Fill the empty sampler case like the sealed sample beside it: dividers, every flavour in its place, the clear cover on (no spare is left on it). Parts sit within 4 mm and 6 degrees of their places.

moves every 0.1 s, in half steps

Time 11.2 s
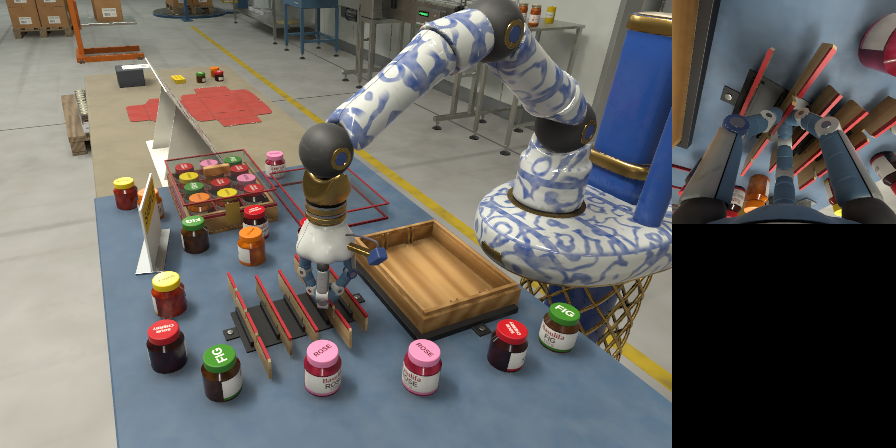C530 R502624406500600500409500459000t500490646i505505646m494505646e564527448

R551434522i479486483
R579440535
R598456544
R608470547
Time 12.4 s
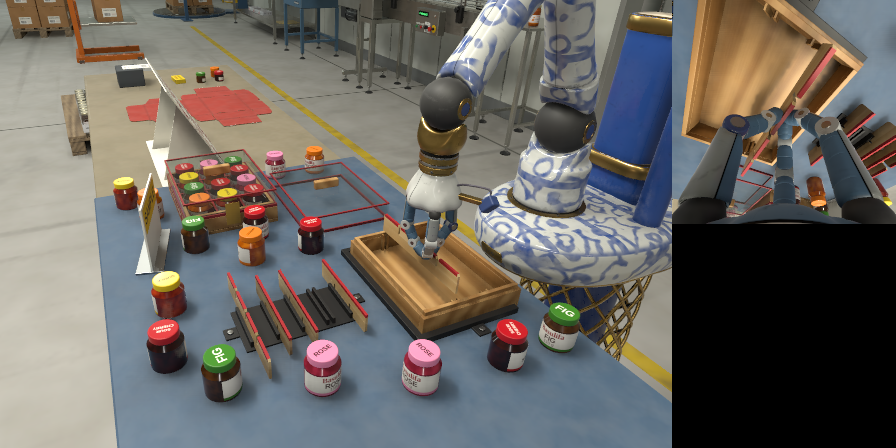C530 R544613425500600500409500459000t500490646i505505646m494505646e594500466

R500504500
hold
hold
hold
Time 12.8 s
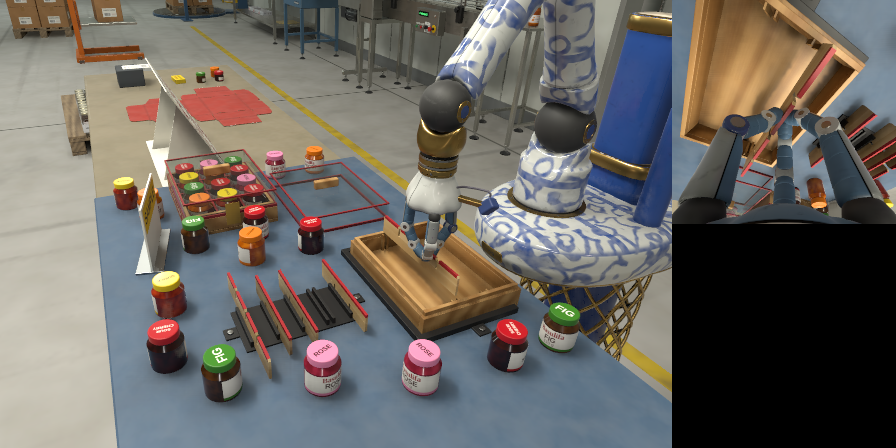C530 R544614425500600500409500459000t500490646i505505646m494505646e594500465

R501500501508500500500
R501500501516500501500
R501504501
R501506501
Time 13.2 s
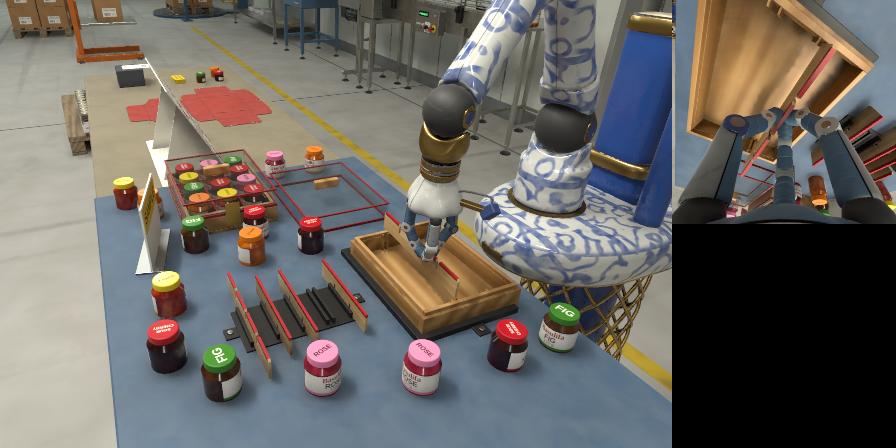C530 R545614426500600507409503459000t500490646i505505646m494505646e593501463

R500508500
R500508497
R500508497
R501506499497500500500
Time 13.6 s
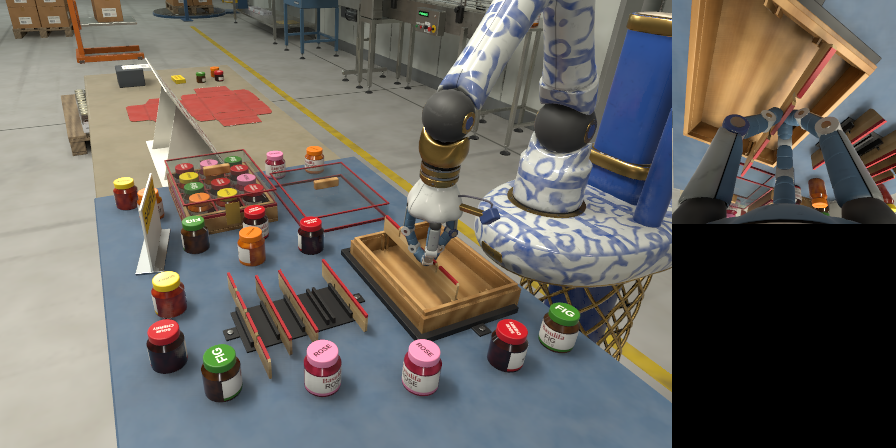C530 R545616425500600507409503459000t500490646i505505646m494505646e592501462

R500508500496500499500
R499510501494500497500
R500518503
R500524503
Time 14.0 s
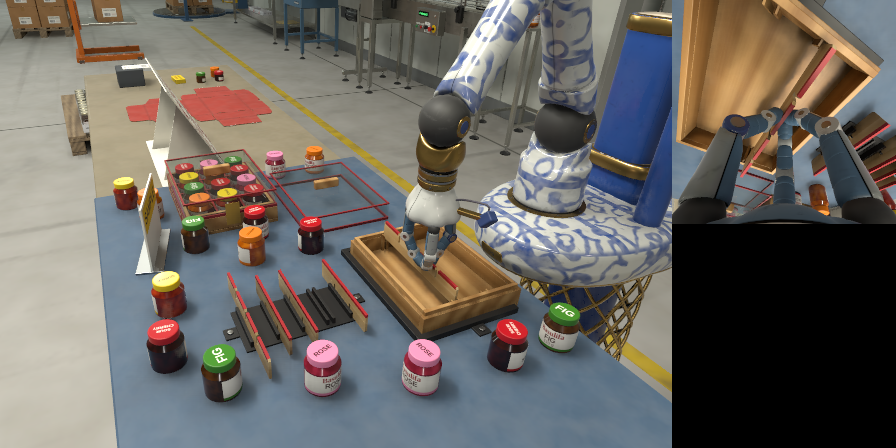C530 R545618425501600504409502459000t500490646i505505646m494505646e591502462

R500528500
R500530500
R500522500
R500512500
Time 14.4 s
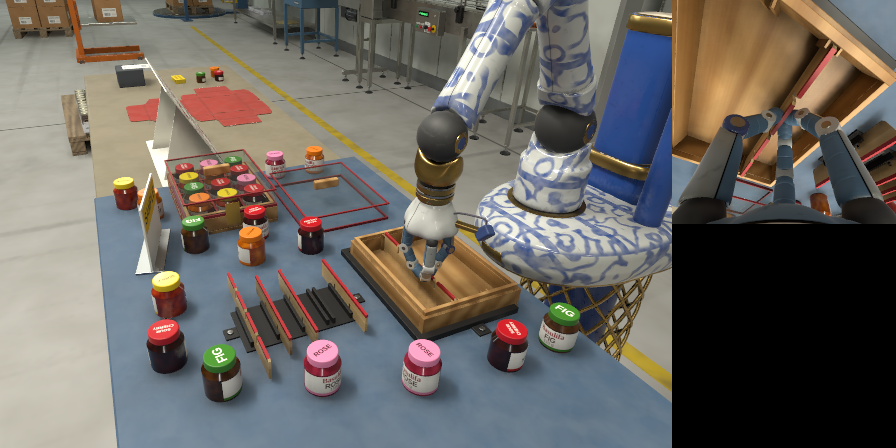C530 R545625425501600504409503459000t500490646i505505646m494505646e588504460

R500504500
hold
hold
Rt500515492i484489488m517489488
R500496500t500505498i494496497m506496497
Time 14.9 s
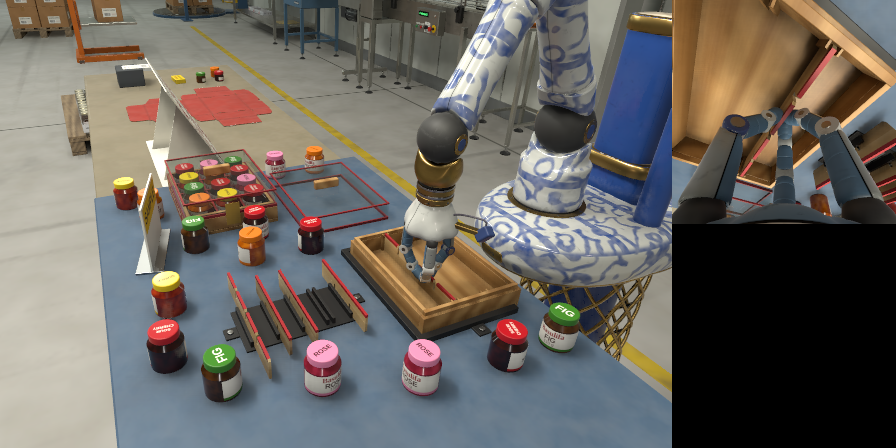C530 R545625425501600504409502459000t500490647i505505646m494505646e588504460

R500492500t500499500i501500500m499500500
R499486501t500499500i501501500m499501500
R493470499t500499499i501501499m499501499
R481454491499500501500t500499499i502501499m498501499
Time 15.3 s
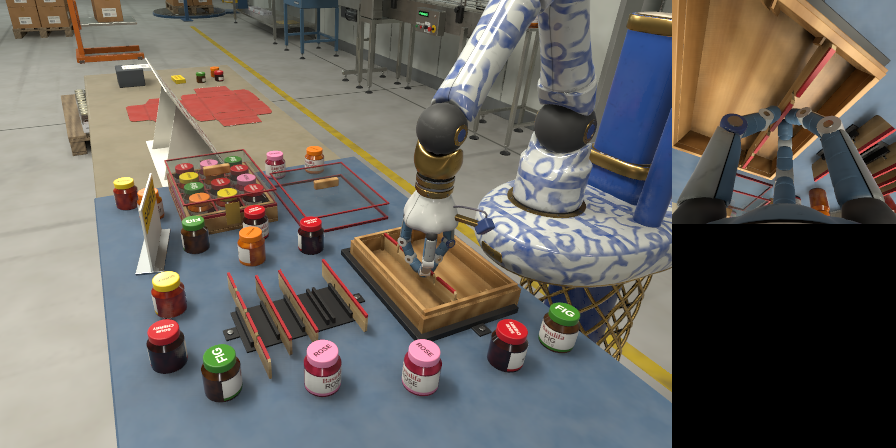C530 R544620425501600503409502459006t500487647i507506646m492506646e589503461

R447454476496500504500t500495499i505503500m495502500
R410464462496500507500t500493499i508504500m492503500
R393478454495500509500t500495500i508503501m493503501
R390488451493500510500
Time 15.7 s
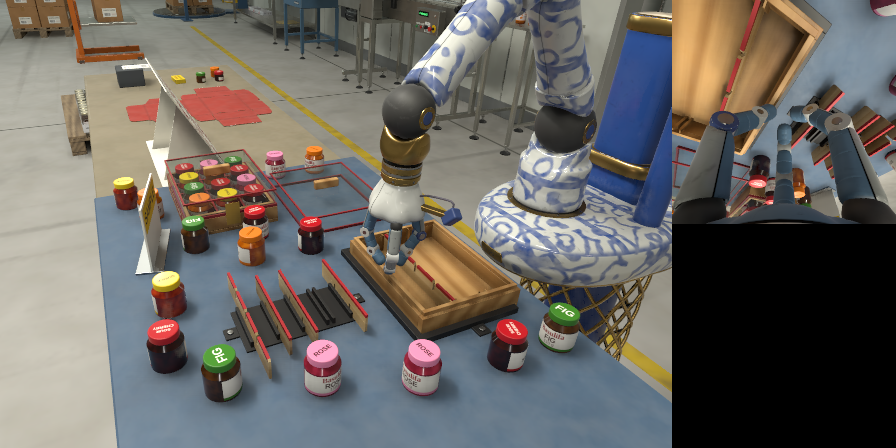C530 R525613416496600500409496459019t500481646i514509646m486509646e584506459

R389492453495500512500
R389496453495500512500
R389496450494500513500m499500500
R389496450492500512500
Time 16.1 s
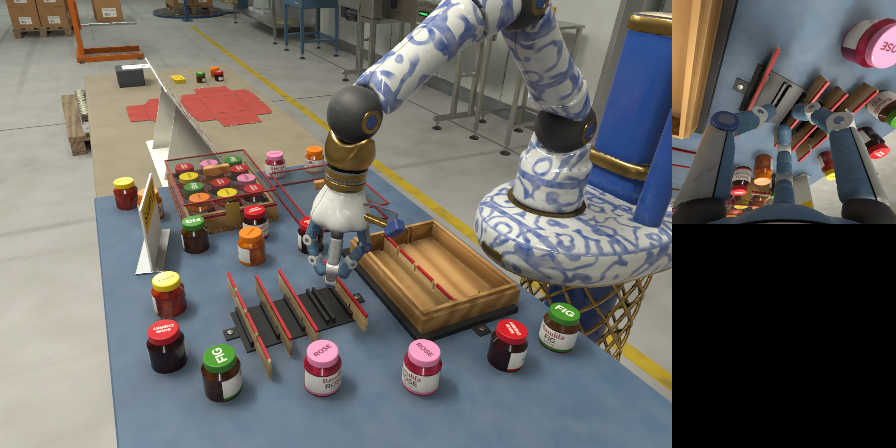C530 R501612406489599496409488459021t500481647i516509646m484509646e572517452

R389498450492500512500
R389500450494500513500
R392504453494500513500
R403512458495500512500
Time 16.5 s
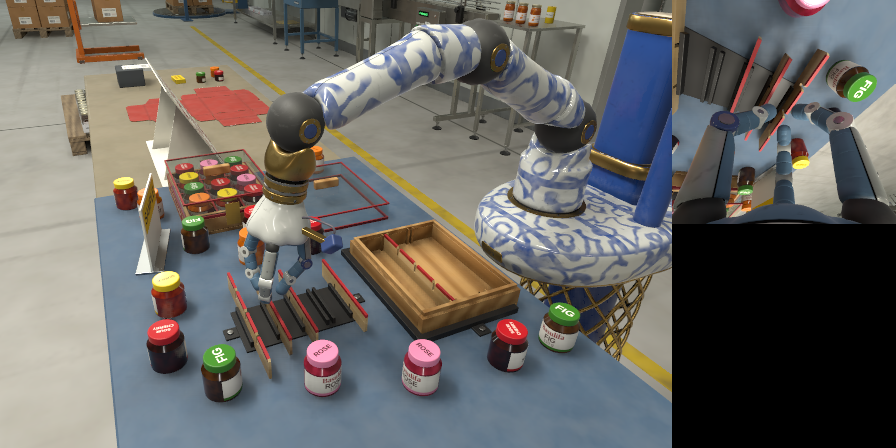C530 R478612396482598492410480460021t500481647i516510646m484509646e559536445

R441528473
R478538488
R497530497497498503500
R500518500
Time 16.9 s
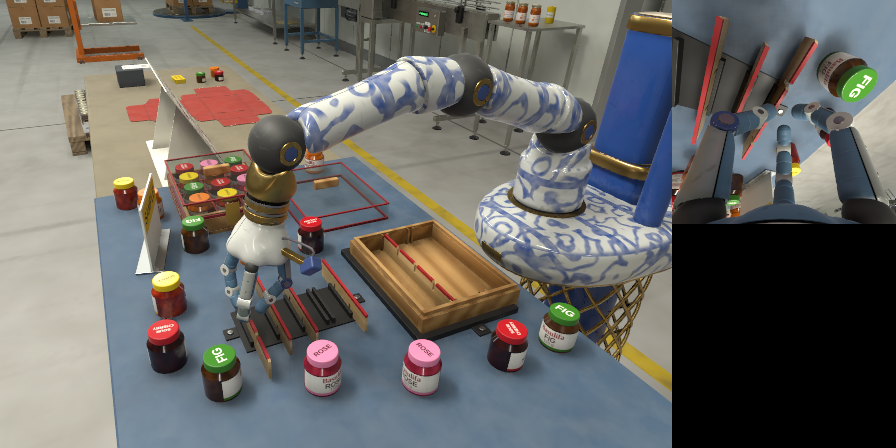C530 R473618393480598491411478460021t500481647i516510646m484509646e554548443

hold
hold
hold
hold
R500514500
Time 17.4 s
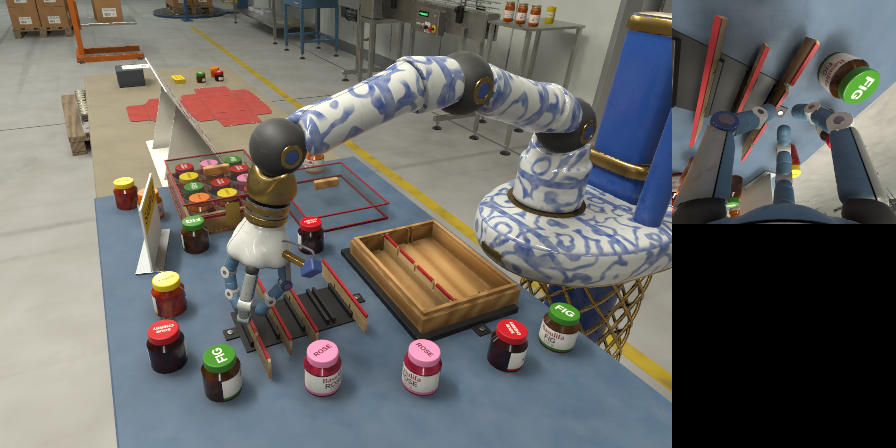C530 R473618393480597491411477460021t500481647i516510646m484509646e554547443

R500528500
R500530500
R501526501
R501518501
